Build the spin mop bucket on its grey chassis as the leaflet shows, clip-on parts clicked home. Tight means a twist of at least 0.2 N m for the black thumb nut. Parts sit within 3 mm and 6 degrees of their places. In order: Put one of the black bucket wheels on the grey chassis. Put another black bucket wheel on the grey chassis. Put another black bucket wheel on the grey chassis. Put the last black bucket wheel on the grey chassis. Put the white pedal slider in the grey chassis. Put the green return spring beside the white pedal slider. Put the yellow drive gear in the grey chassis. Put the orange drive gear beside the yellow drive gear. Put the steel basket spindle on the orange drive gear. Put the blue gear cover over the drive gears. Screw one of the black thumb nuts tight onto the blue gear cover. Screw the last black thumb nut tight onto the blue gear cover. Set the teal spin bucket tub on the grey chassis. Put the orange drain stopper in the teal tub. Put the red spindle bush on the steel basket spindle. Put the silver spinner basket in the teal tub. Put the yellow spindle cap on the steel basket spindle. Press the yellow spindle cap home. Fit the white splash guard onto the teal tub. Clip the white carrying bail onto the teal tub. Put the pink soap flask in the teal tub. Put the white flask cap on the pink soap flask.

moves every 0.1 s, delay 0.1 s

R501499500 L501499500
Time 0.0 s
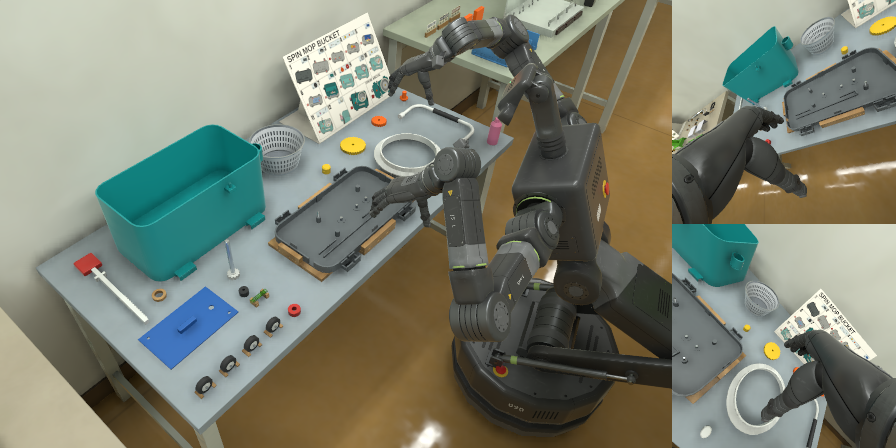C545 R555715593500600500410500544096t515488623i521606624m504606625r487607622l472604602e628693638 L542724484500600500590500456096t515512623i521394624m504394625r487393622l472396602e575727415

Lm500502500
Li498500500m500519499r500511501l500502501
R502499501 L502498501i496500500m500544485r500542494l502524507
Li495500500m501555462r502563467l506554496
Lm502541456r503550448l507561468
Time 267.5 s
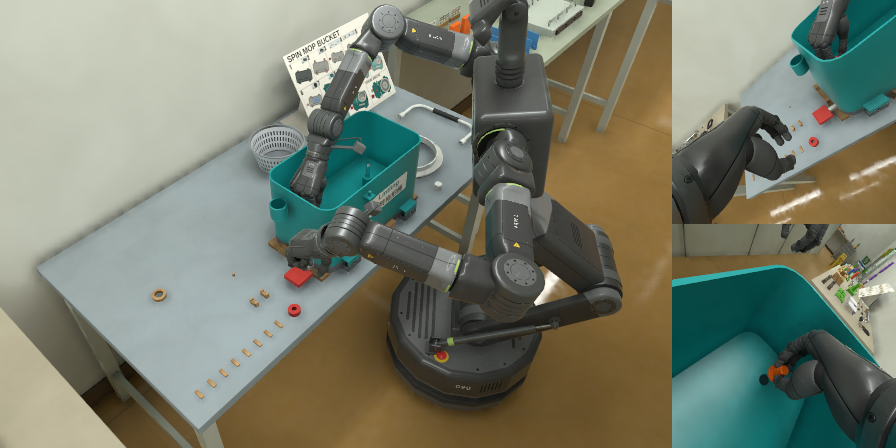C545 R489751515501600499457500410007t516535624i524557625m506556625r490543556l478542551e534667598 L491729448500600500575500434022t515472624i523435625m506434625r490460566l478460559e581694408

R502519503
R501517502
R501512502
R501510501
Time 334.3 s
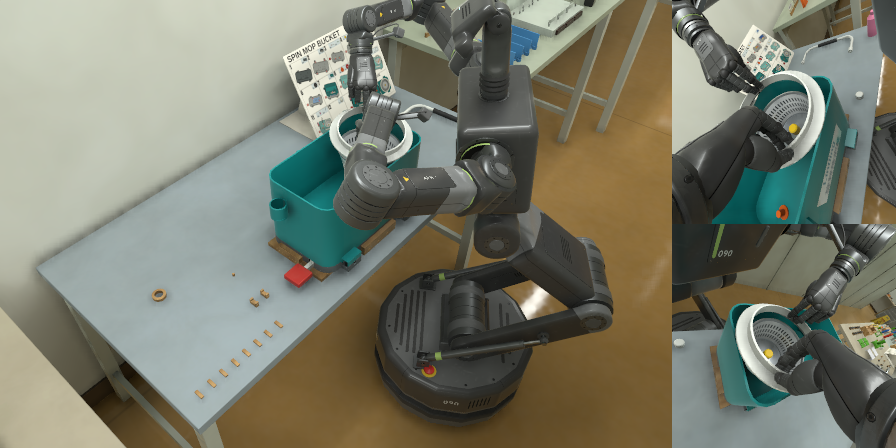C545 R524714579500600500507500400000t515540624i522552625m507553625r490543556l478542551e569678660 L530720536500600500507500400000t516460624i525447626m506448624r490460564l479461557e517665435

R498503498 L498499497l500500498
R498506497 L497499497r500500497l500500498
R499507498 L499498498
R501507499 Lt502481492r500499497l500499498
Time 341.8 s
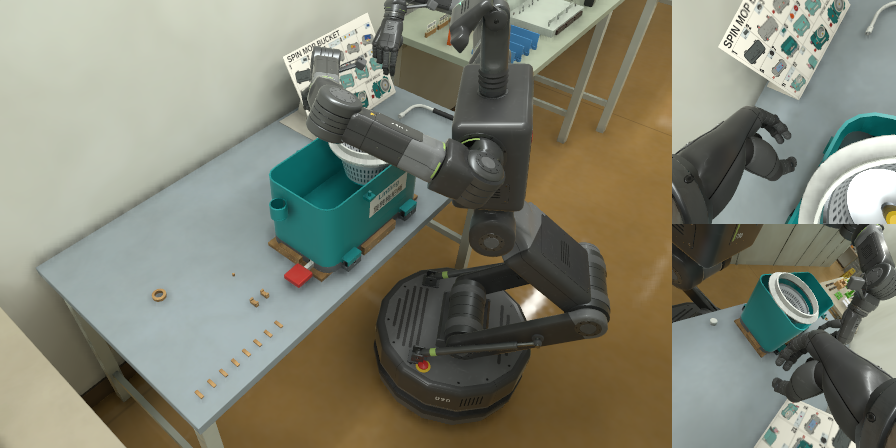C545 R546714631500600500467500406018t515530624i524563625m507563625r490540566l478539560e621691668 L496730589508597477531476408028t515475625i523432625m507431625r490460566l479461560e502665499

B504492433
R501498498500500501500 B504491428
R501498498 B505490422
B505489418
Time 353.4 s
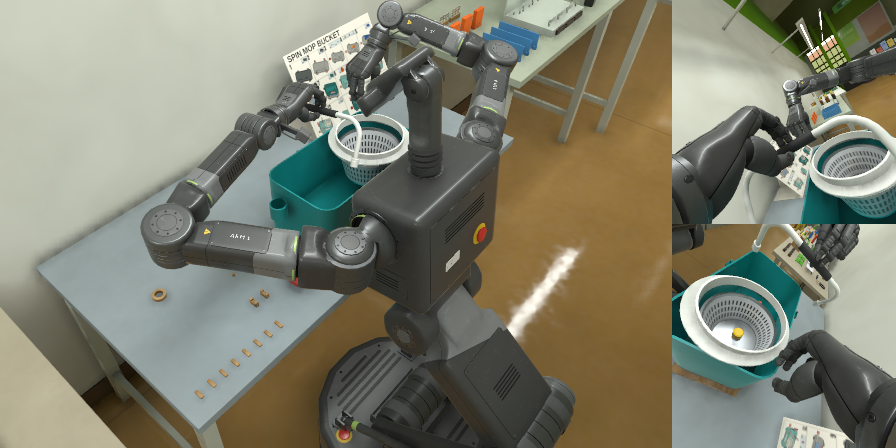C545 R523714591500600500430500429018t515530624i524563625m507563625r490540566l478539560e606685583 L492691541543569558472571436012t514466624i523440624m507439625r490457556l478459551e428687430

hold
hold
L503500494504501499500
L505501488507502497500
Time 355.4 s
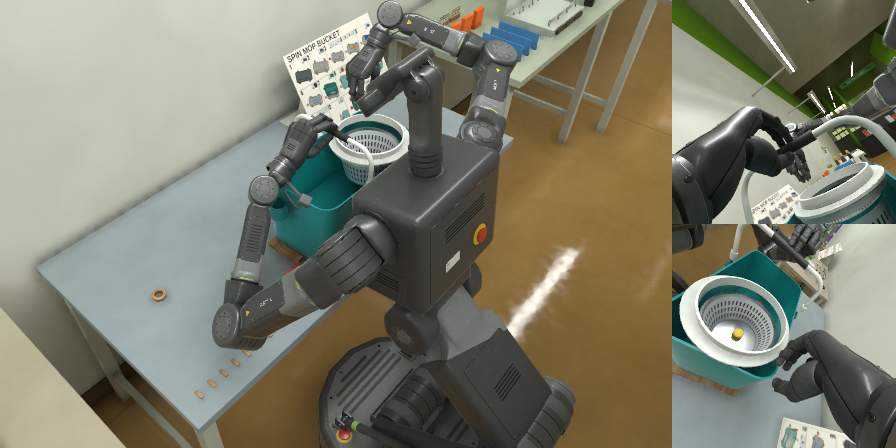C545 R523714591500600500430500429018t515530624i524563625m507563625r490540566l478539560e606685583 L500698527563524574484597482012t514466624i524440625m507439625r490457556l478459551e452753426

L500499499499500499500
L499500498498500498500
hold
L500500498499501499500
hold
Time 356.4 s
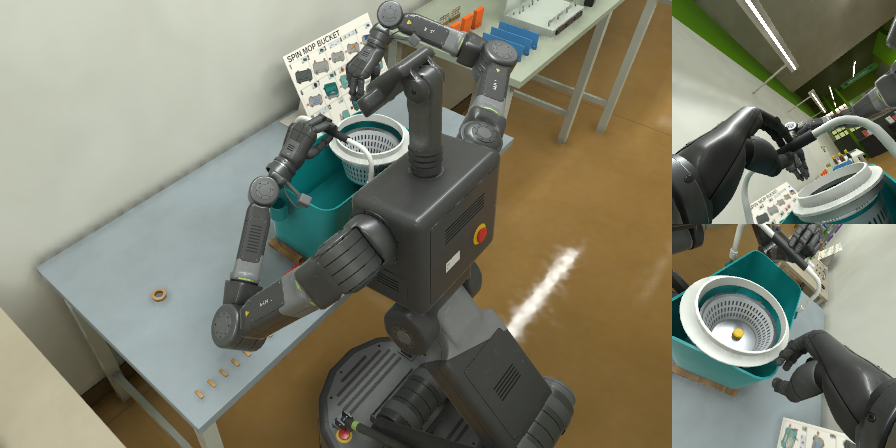C545 R523714591500600500430500429018t515530624i524563625m507563625r490540566l478539560e606685583 L500699527563524574486597480012t514466624i524440625m507439625r490457556l478459551e452753425

hold
L500499499t503481493i498509496
hold
hold
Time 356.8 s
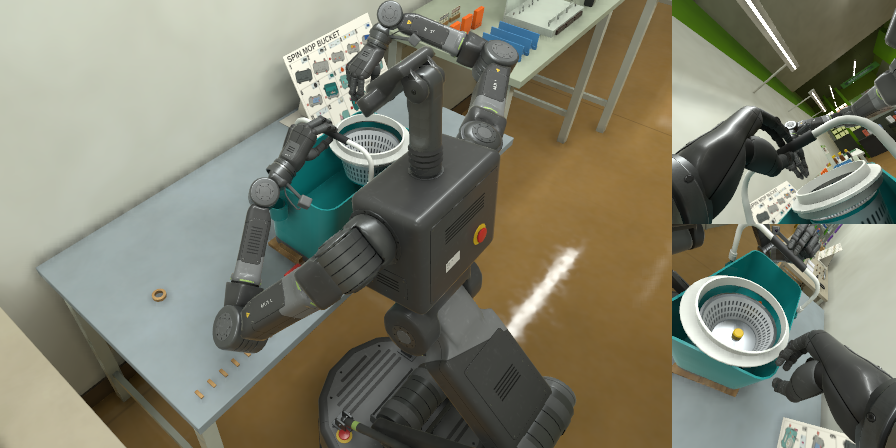C545 R523714591500600500430500429018t515530624i524563625m507563625r490540566l478539560e606685583 L499700527563524574486597480012t515466624i523440625m507439625r490457556l478459551e453753425

hold
L500500499
L500502499
L500504499
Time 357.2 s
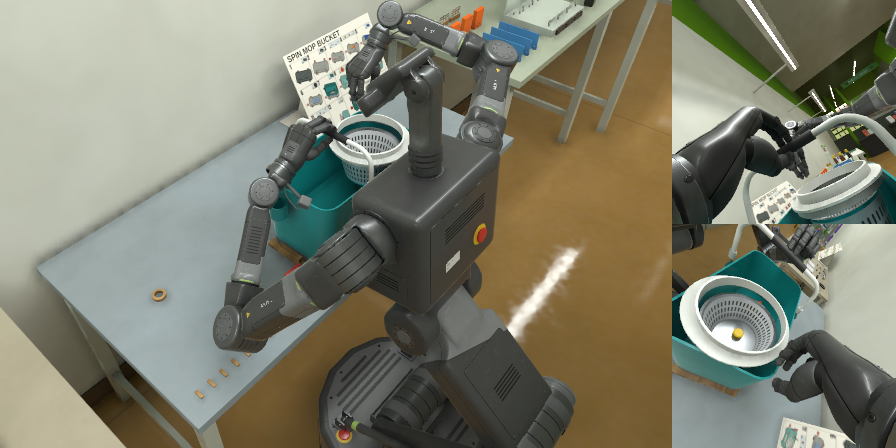C545 R523714591500600500430500429018t515530624i524563625m507563625r490540566l478539560e606685583 L499700527563524574486597480012t515466624i523440624m507439625r490457556l478459551e453753425

L500505498
L500505498
hold
Lt502483494m499512495
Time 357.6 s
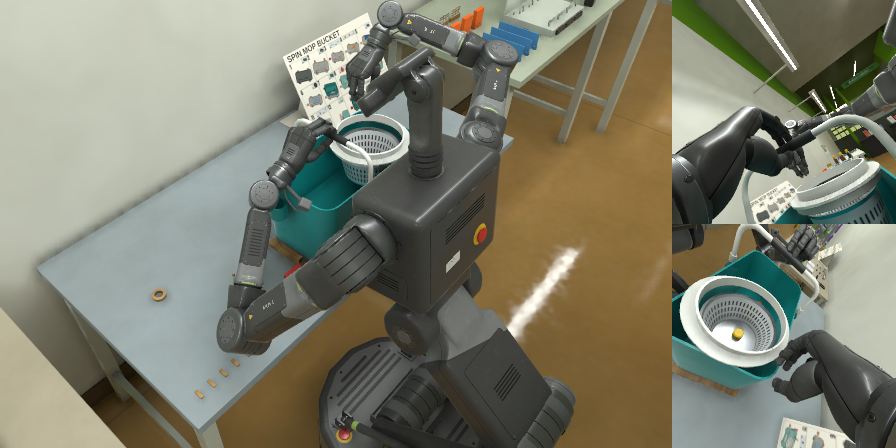C545 R523714591500600500430500429018t515530624i524563625m507563625r490540566l478539560e606685583 L499701527563524574487597480012t515464624i523438625m507437625r490457556l478459551e454755424

hold
L501503499
hold
L500500499
L500495499e492493501
L500491499e490490502
L500489498e491491503
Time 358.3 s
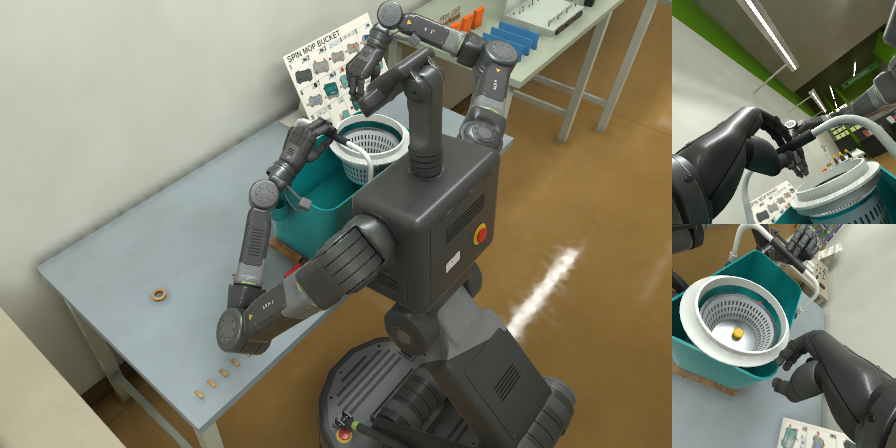C545 R523714591500600500430501429018t515530624i524563625m507563625r490540566l478539560e606685583 L499701527563524574486597480012t514465624i523439624m507438625r490457556l478459551e454754424

L501492498e495495502
Le498498501
hold
hold
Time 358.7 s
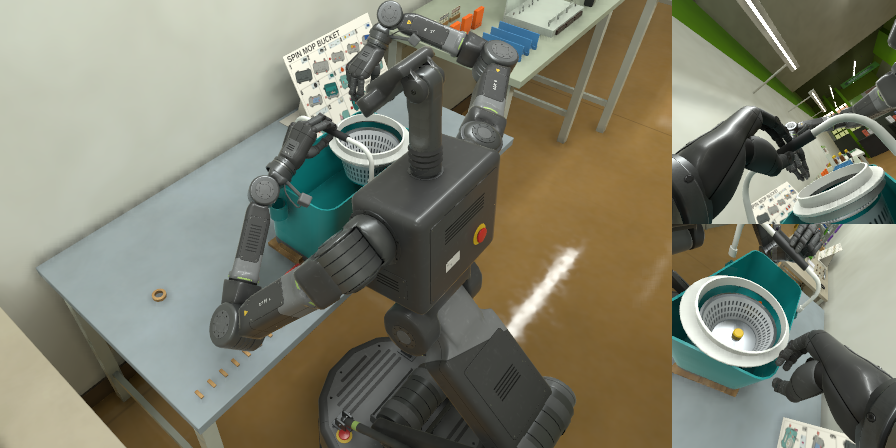C545 R523714591500600500430501429018t515530624i524563625m507563625r490540566l478539560e606685583 L500698527563524574486597480012t515466624i523439624m506439625r490457556l478459551e451752425

hold
L500499498501500502500
L500500498501500503500
hold
hold
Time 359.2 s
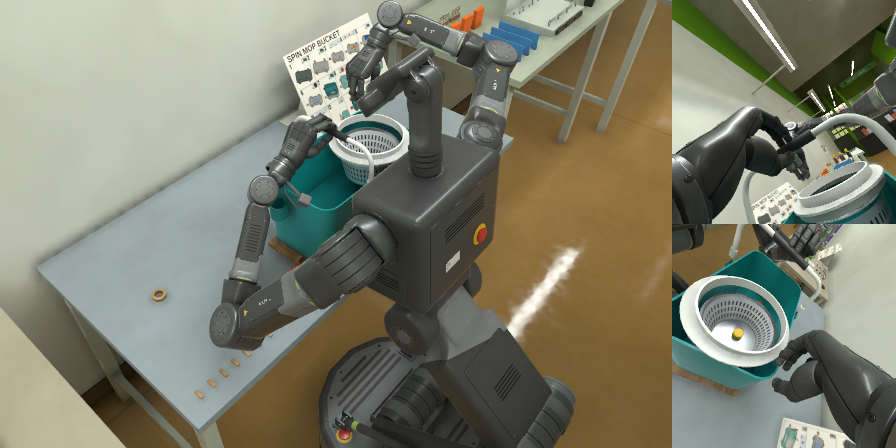C545 R523714591500600500430500429018t515530624i524563625m507563625r490540566l478539560e606685583 L500698527562525574484597480012t515466624i523439624m506439625r490457556l478459551e451752425

hold
L500501498
L501503498
hold
L500500499
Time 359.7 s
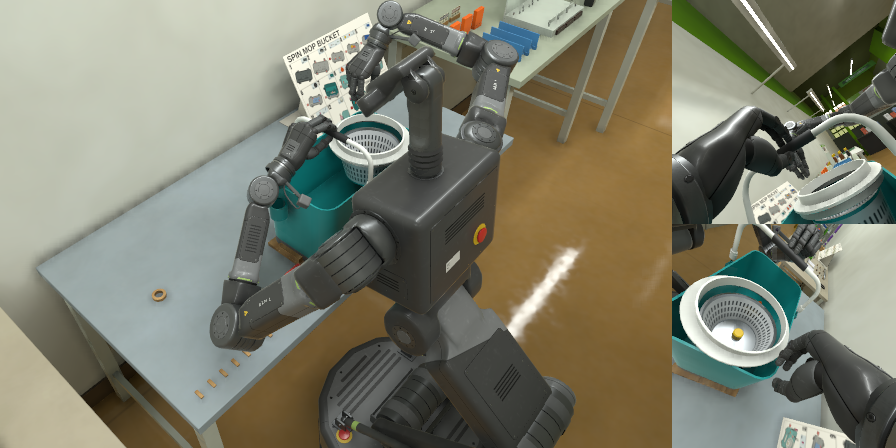C545 R523714591500600500430500429018t515530624i524563625m507563625r490540566l478539560e606685583 L499699527562526574484597480012t515466624i523439624m506439625r490457556l478459551e451752425

L500499499
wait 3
L500500498
L500502499
L500504499
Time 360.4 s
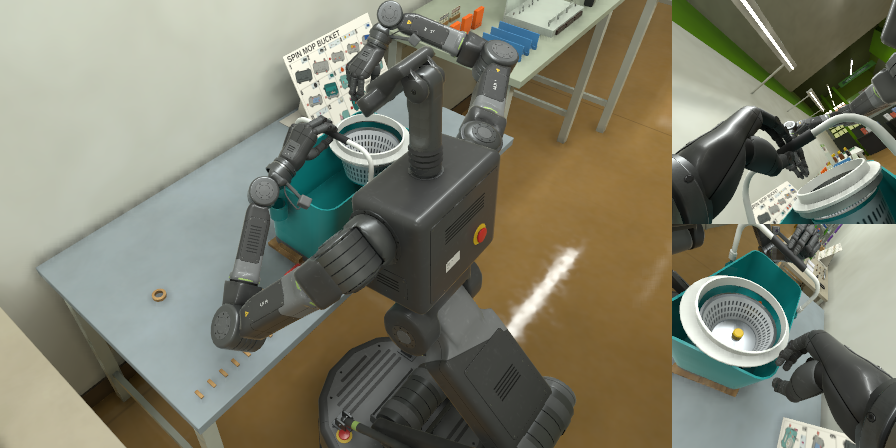C545 R523714591500600500430500429018t515530624i524563625m507563625r490540566l478539560e606685583 L500700527562526574484597480012t515466624i523439624m506439625r490457556l478459551e452752425

L500505499
L500505498
L500503498
hold
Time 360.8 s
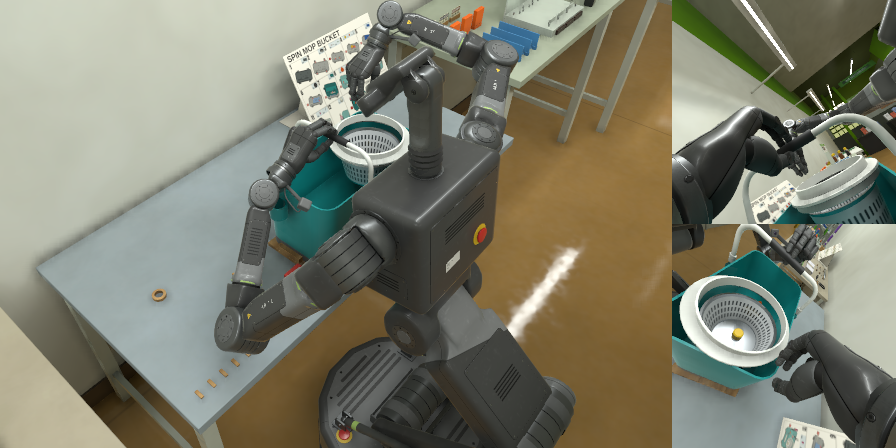C545 R523714591500600500430500429018t515530624i524563625m507563625r490540566l478539560e606685583 L500702527562526574484597480012t515466624i523439624m506439625r490457556l478459551e454754424

hold
L500502499
L500504499
L500503498
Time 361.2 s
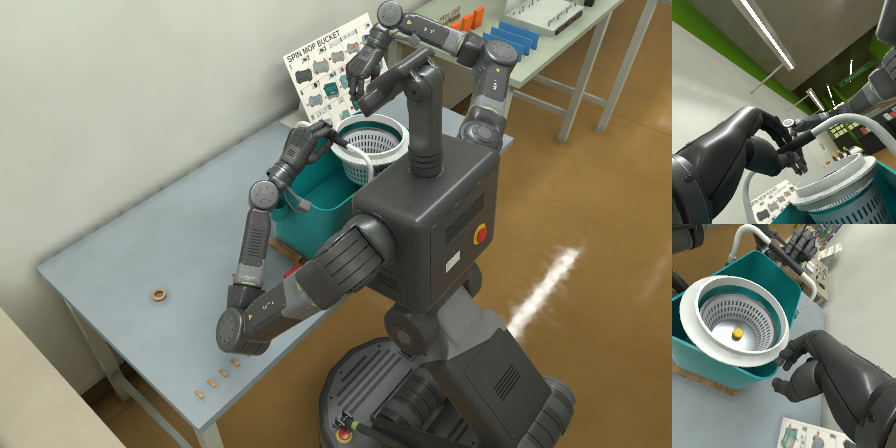C545 R523714591500600500430500429018t515530624i524563625m507563625r490540566l478539560e606685583 L500703527562526574484597480012t515466624i523439624m506439625r490457556l478459551e454755424

hold
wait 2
Lt500491497i500505499m500505498
L500499499t499500500i500501500m500501500
Lt500501500i500499500m500499500
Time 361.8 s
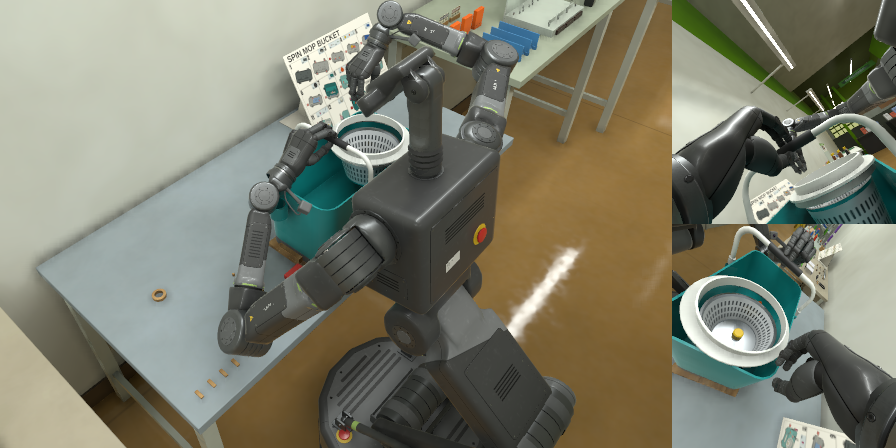C545 R523714591500600500430500429018t515530624i524563625m507563625r490540566l478539560e606685583 L500704527562526574484597480012t515466624i523439624m507439625r490457556l478459551e455755423

Lt500501500i500498500m500498500
Lt500501500i500497500m500497500
L499499498t500502500i500497500m500497500
L497498495t500506500i500495500m500495500r500502504l500500502
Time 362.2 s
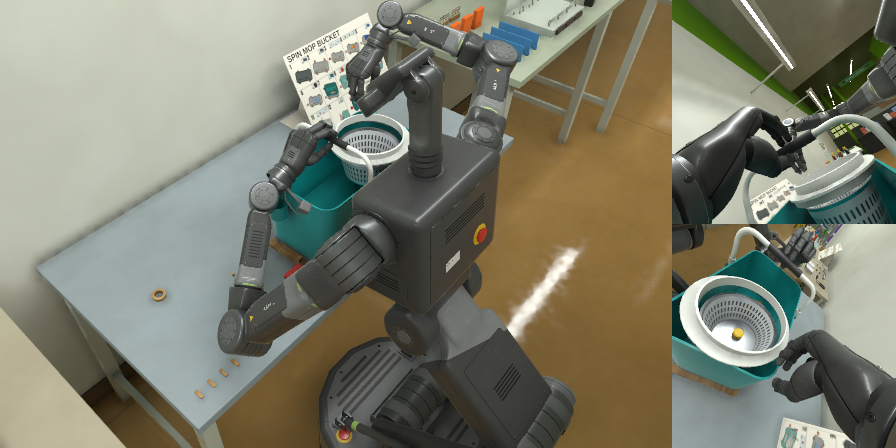C545 R523714591500600500430500429018t515530624i524563625m507563625r490540566l478539560e606685583 L500704527562526574484597480018t514469624i523436625m507436625r490457556l478459551e455755424

L493497491r500501503l500501503
L490495486t501504500i500498501r500502507l501502506e495496488
L489494485i500499501r500501504
L490494486r500500504l500500503
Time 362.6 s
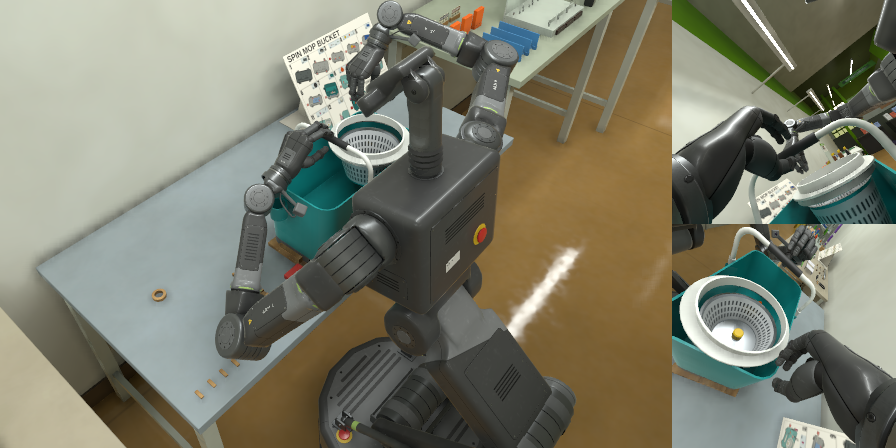C545 R523714591500600500430500429018t515530624i524563625m507563625r490540566l478539560e606685583 L497703524562526574484597480027t515474624i524432625m507432625r490459561l479460556e454755421

L493496490r500500502l500500502
L496498494r500500502l500500502
hold
Lr500501501
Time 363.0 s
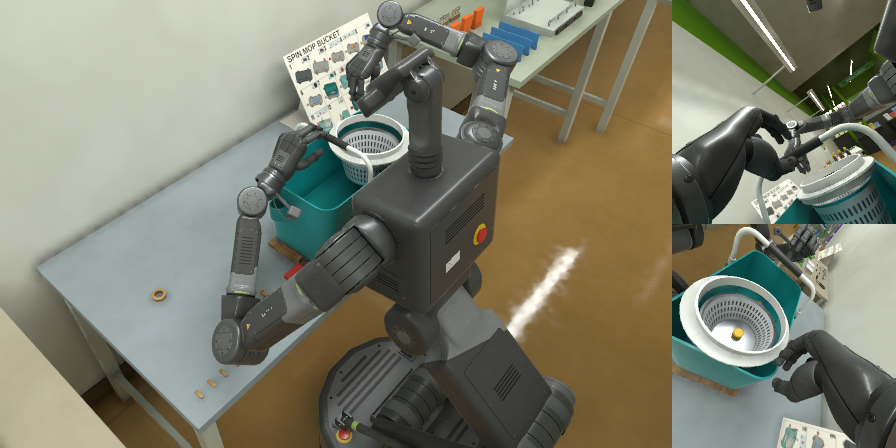C545 R523714591500600500430500429018t515530624i524563625m507563625r490540566l478539560e606685583 L494702521562526574484597480028t515475624i524432626m507432625r490459564l478460559e453754417

Lr500501501
Lr500501501
hold
hold
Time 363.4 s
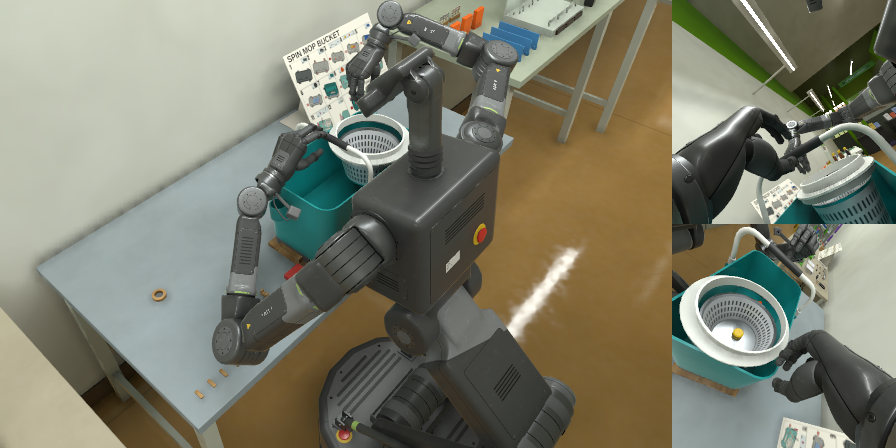C545 R523714591500600500430500429018t515530624i524563625m507563625r490540566l478539560e606685583 L494702521562526574484597480028t515475624i524432626m507432625r490460566l478460559e453754417

R496493486t500503500i500498500m500497500 L492502488497500503500
R491487473501499500500t500505500i500496500m500495500 L483505476493500506500
R486480461501498500500t500505500i500496500m500495500 L475508465489499509500e481471455
R484478456t500505500i500495500m500495500 L472511461487499511500e482465450
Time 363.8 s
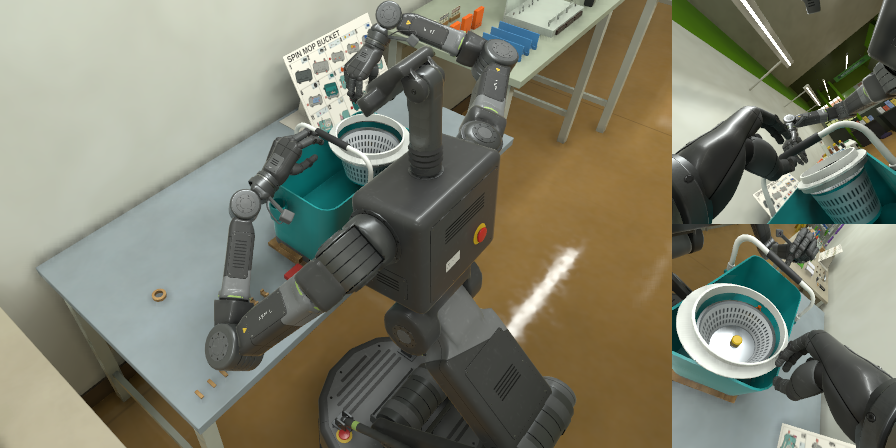C545 R521711585500600501430501428011t515533624i524560625m507559625r490540566l478539560e606684583 L490703515561533572479594474028t515475624i524432626m507432625r490460566l479460559e451751412

R483478453500499500500t500505500i500495500m500495500 L472511461486499512500e485462451
R483478453499499500500t500505500i500495500m500495500 L473511463485500512500e489462456
R484478454499498500500t500505500i500495500m500495500 L475510465485500512500
R484477453t500505500i500495500 L475509465485500512500
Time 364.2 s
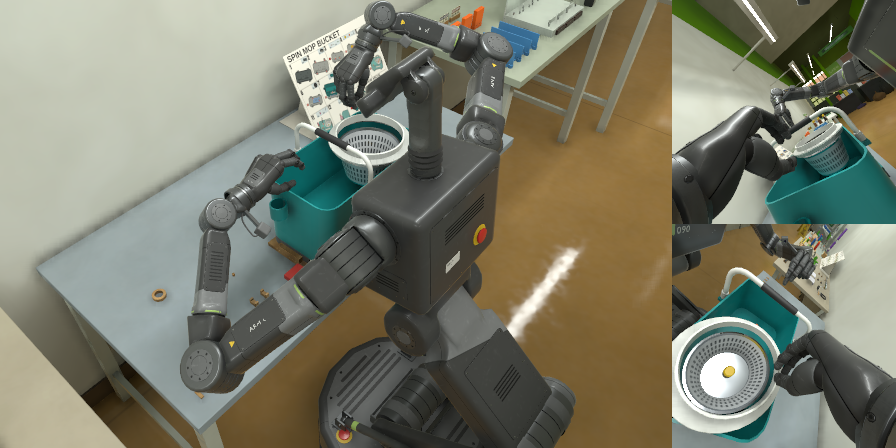C545 R514703566501600501432501427000t515539625i524554625m507553626r490540566l478539560e601680584 L478709499552557564465582456028t515475624i524432626m507432625r490460566l479460559e445737392

R484478453500498500500t500505498i499497499m499497498 L476510466485499512500
R483478453t501512496i498494498m499493497r500501498l501501498 L476509467485499512500
R484479454t501513496i498494498r500500497l501501497 L477510468485499512500e502463474
R484481454499499501500t500504499i500498499m500498499r500500497 L477510469485500512500e503464476
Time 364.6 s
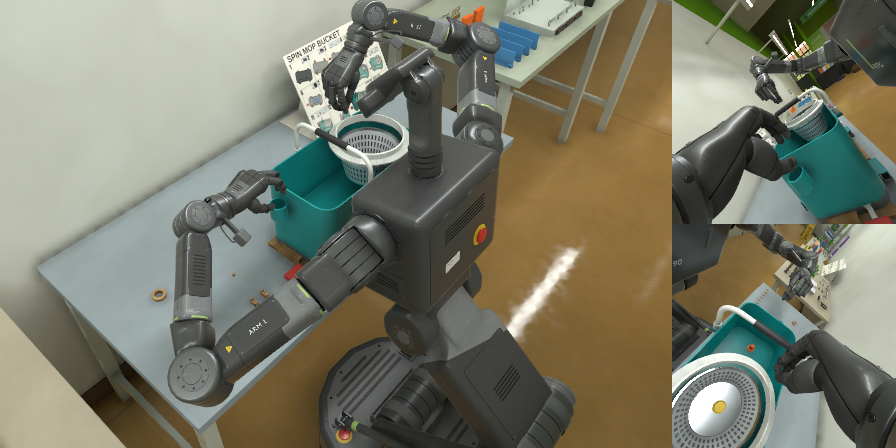C545 R507694547501600501433502425000t515543624i523551625m506550625r490540565l479539558e592673585 L468714485541576550453565440028t515475624i524432626m507432625r490460566l479460559e445722378

R485488455499498501500i500498499r500500497l500500498 L477510468485500512500
R487498460t500503499r500500497l500500498e477486496 L477510468485500511500
R491510474r500501498e488493498 L477510468486499512500
R496517488 L476510468486499512500
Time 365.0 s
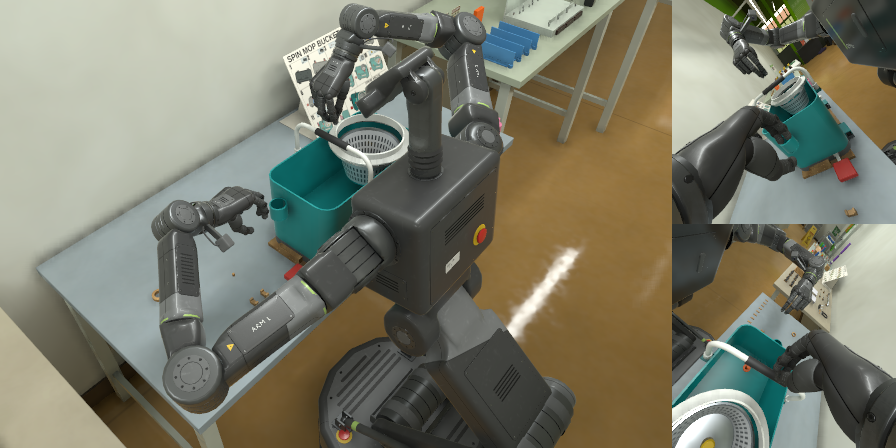C545 R501691530500600501435501424000t515542624i524551625m506551625r490540561l479540555e581666583 L457720471527590533445543428028t515475624i524432626m507432625r490460566l479460559e447708369

R500513497 L476511466485499512500
R502505500 L476512466485500512500
L475512465486500512500
L476512467487499510500
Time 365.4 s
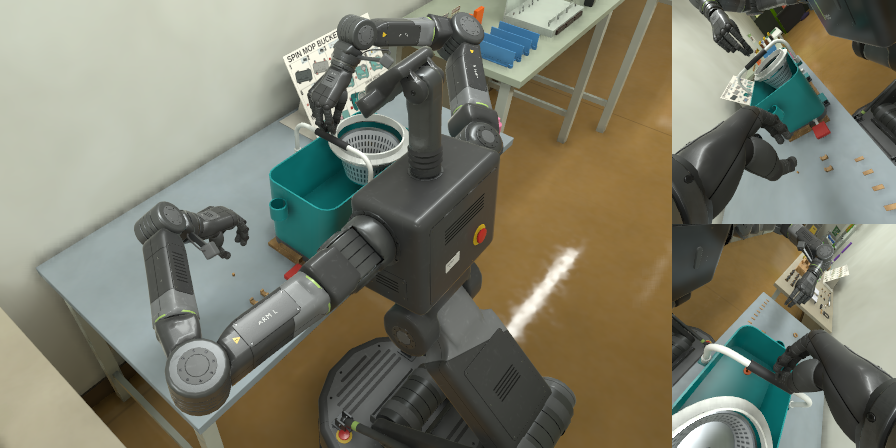C545 R501695528500600501435501424000t515542624i524551625m506551625r490541561l479540555e580666583 L446725457511598514441518421028t515475624i524432626m507432625r490460566l479460559e451695363

L480510472489499508500
L485507478492500506500
L492504487496500504500
hold
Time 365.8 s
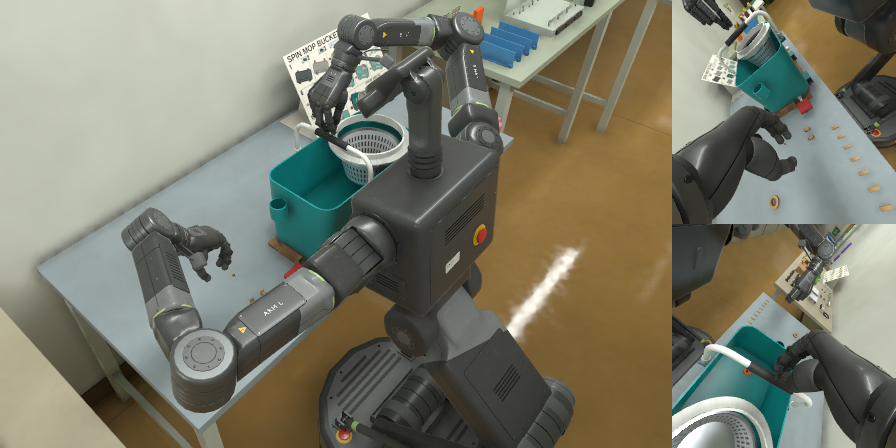C545 R501695528500600500435500424000t515542624i524551625m506551625r490541561l479540555e580667583 L438729445501600501441501420028t515475624i524432626m507432625r490460566l479460559e455684360

hold
L501498501
hold
hold
L501499501
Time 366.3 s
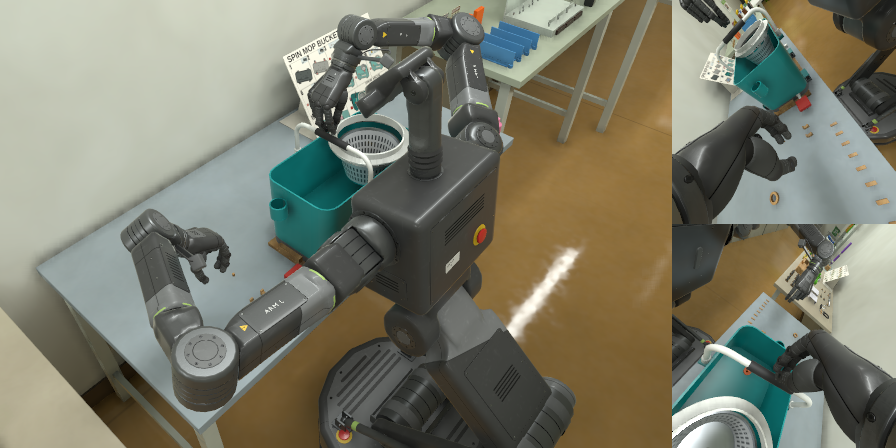C545 R501695528500600500435500424000t515542624i524551625m506551625r490541561l479540555e580667583 L438729445500600500441500420028t515475624i524432626m507432625r490460566l479460559e456682359

R502500502 L502499502
hold
hold
L501499501
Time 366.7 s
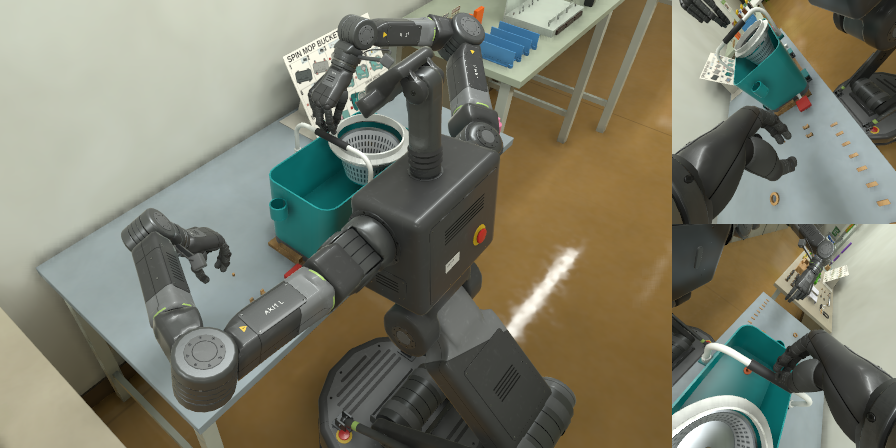C545 R501695529500600500435500424000t515542624i524551625m506551625r490541561l479540555e581667583 L438729445500600500441500420028t515475624i524432626m507432625r490460566l479460559e456683359

hold
hold
R501503501
R501508502
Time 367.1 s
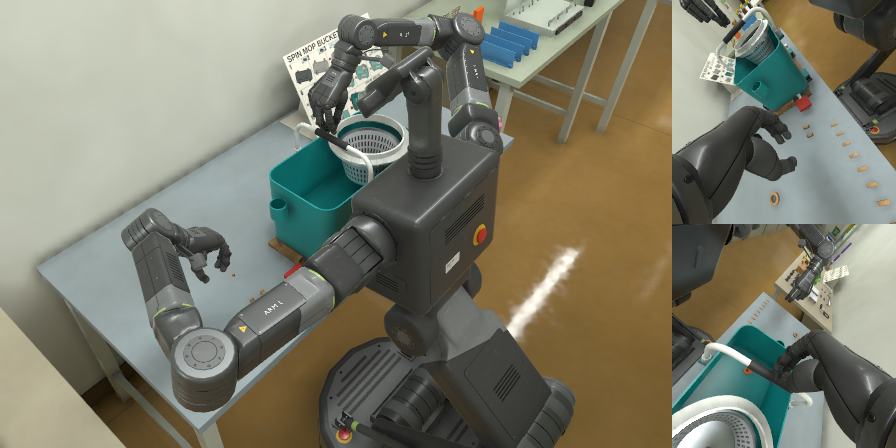C545 R501695529500600500435500424000t515542624i524551625m506551625r490541561l479540555e581667583 L438729445500600500441500420028t515475624i524432626m507432625r490460566l479460559e456683360

R501509502
R501508501
R501507500
R501507500
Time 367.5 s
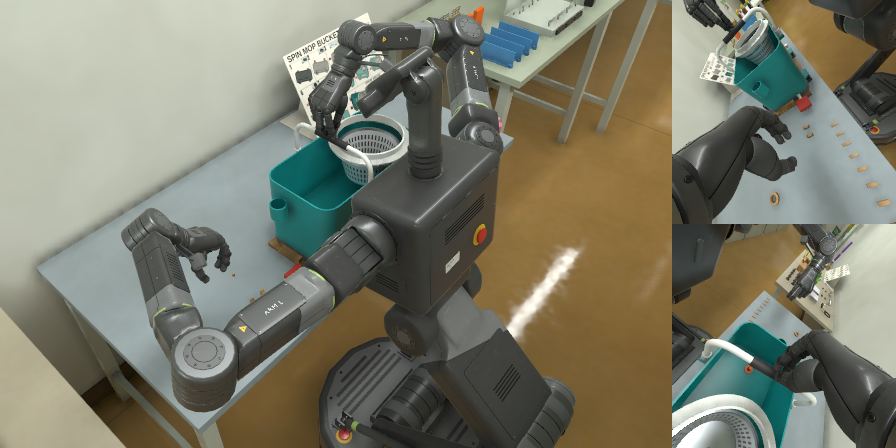C545 R501699529500600500435500424000t515542624i524551625m506550624r490541561l479540555e581668584 L438729445500600500441500420028t515475624i524432626m507432625r490460566l479460559e456683360

R501508501t501512495i498494498m500495498
R502510501t503526488i497488495m499489495
R502513501t502521491i497491496m499491497
R501515502t501515494i498494497m500494498
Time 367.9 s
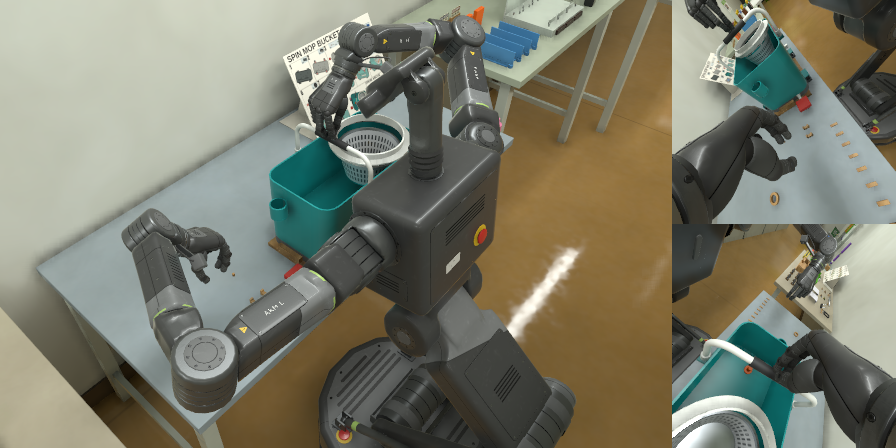C545 R501700529499600501435500424000t515542624i524550625m505547623r490541561l479540555e581669584 L438729445500600501441500420028t515475624i524432626m507432625r490460566l479460559e456683360

R501518502t500509497i499496499m501499500
R501520502t501507498i499497499m500500501r500500501l500500501
R501521502r500500502
hold
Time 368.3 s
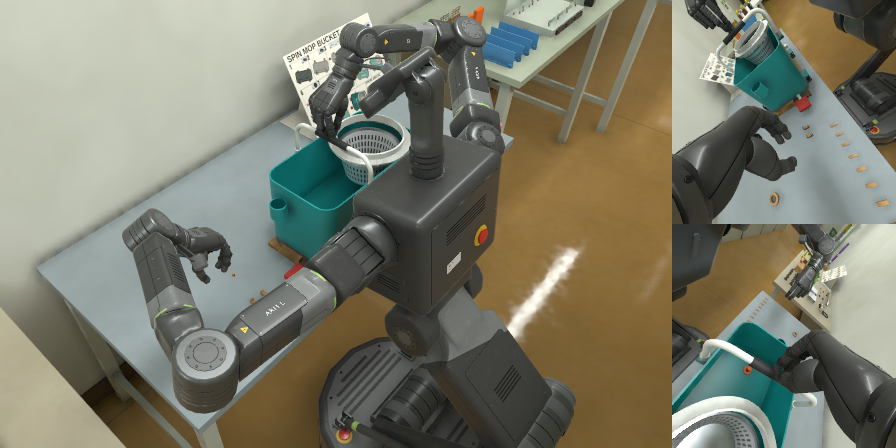C545 R501700528498600500434499425000t515542624i523551625m506546623r490541561l479540556e582669584 L438729445500600501441500420028t515475624i524432626m507432625r490460566l479460559e456683360

hold
hold
R501522503
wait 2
R501500502500499498500 L506492512500498500500t500505500i500495500m500495500
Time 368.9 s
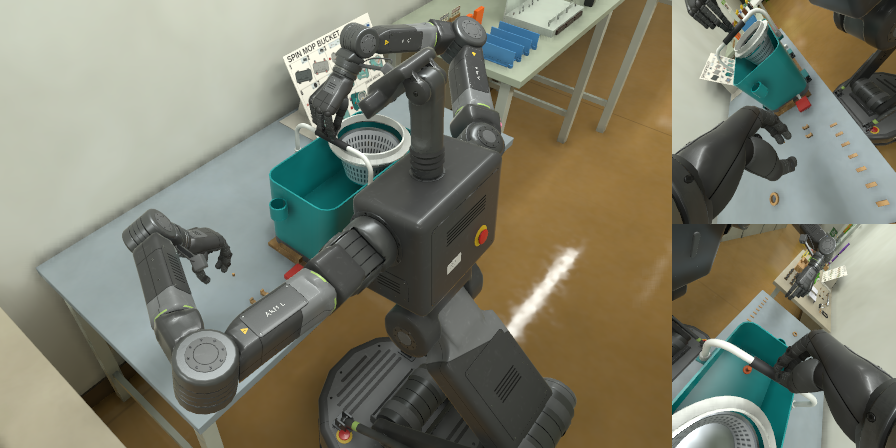C545 R501700528498600501434499425000t515542625i523551625m506546623r490541563l478540556e582669584 L438729445500600501441500419028t515475624i524432626m507432625r490460566l479460559e455683360

R502481504500499499500 L513483523500496500500t500511500i500489500m500489500
R507473517500500501500l501500501 L520475532500493500500t500515500i500484500m500484500e474562526
R514478533500501501500t500506498i500496499m500500499r500500501 L525471535500491500500t500513500i500487500m500487500
R519496545499502500500t500507498 L527469538500490501500
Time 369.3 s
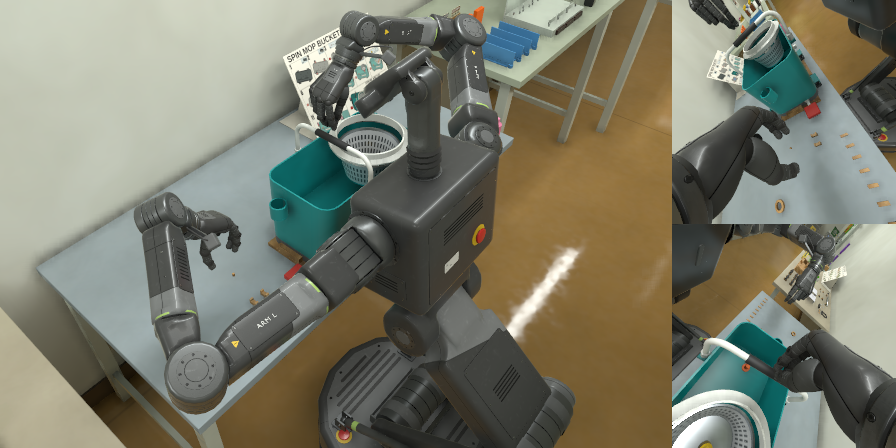C545 R502693533498600502435500424000t516543624i523551625m506547625r490541563l479540557e582668584 L444722454500600501446501416053t515487625i524419626m507419625r490460566l479460559e450697364

R519510549t500508497m500499499 L528469539499490500500e468520553
R518518550t500509497i498495498m500498499r500500499 L527469539500489500500
R517520549501501499500t500509497 L526469539500489500500
R518521548501502499500t500510496i498494497m500497498l500500499 L526470538500488499500
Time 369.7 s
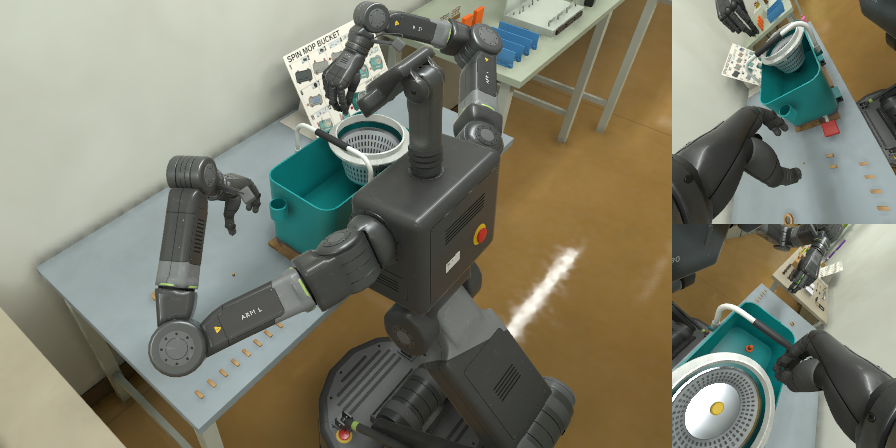C545 R509697553499600500433499426000t516543624i524551626m506548624r490541563l479540557e594674585 L454710470499600500459500409063t515492625i524414626m507414625r490460566l479460559e437708386

R518521547t500508497i499495498m500498499r500500497l500500498 L527469537500489499500
R518520547500501499500t499503499i500498499m500501500l500500498 L527469537501489500500
R517520547500501499500t499502499r500501498 L526470537501489500500
R516519544500502499500 L525472535501490500500
